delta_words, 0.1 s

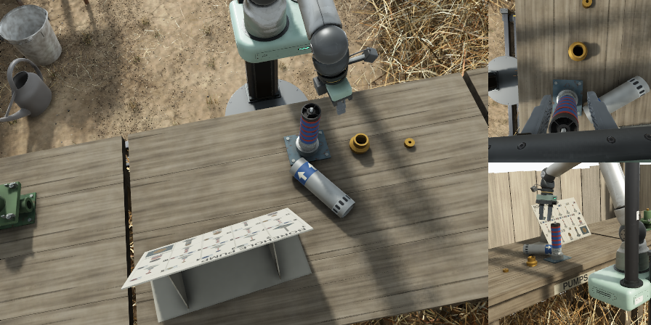R 167 883 610, 19 98 5, 28 0 -96, 48. Base. Camera 1124, -7 89 45, 100 8 0

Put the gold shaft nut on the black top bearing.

R right 41 down 27 away 1 tipnear 1 ccw 16 tipleft 2 B500500500
